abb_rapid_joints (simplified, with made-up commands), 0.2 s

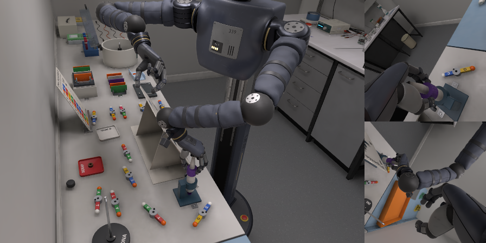R joints 80 61 -76 132 83 -42 -69, 461 -84 447, 77 28 -58, -46 87 -19, 37, tips 15 20 124, 24 72 126, 6 73 125, -10 40 66, -22 39 60. L joints 71 10 -109 85 82 -103 -164, 406 87 148, 0 0 -100, 43 -90 0, 28, tips 16 -25 124, 25 -67 126, 6 -68 125, -10 -43 56, -22 -42 51. Torso joints 902. Base. Camera 1081 496 902, -68 -47 -57, -60 80 6
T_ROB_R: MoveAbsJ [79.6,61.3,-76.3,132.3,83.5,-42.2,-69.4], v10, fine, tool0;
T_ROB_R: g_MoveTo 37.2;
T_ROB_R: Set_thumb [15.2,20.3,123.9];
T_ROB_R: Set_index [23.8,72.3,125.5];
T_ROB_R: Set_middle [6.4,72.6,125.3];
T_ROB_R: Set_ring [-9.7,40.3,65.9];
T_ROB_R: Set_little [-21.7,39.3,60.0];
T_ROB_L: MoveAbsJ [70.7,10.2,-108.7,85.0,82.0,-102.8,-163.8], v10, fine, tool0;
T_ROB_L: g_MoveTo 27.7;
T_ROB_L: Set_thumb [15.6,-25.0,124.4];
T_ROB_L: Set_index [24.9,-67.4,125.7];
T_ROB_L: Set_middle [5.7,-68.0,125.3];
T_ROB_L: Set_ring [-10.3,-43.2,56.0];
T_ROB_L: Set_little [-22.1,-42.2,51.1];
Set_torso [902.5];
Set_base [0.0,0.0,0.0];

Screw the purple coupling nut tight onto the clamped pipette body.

T_ROB_R: MoveAbsJ [79.6,61.3,-76.4,132.3,83.3,-42.2,-69.2], v10, fine, tool0;
T_ROB_R: g_MoveTo 37.0;
T_ROB_R: Set_thumb [15.2,20.4,123.9];
T_ROB_R: Set_index [23.8,72.7,125.5];
T_ROB_R: Set_middle [6.4,72.5,125.3];
T_ROB_R: Set_ring [-10.0,40.2,66.7];
T_ROB_R: Set_little [-21.6,39.3,60.1];
T_ROB_L: MoveAbsJ [70.7,10.3,-108.5,85.0,82.2,-102.9,-163.5], v10, fine, tool0;
T_ROB_L: g_MoveTo 13.6;
T_ROB_L: Set_thumb [15.6,-34.0,122.4];
T_ROB_L: Set_index [23.9,-62.4,124.7];
T_ROB_L: Set_middle [5.7,-64.0,124.3];
T_ROB_L: Set_ring [-10.4,-43.4,55.8];
T_ROB_L: Set_little [-21.7,-42.2,51.1];
Set_base [-0.2,0.0,0.0];
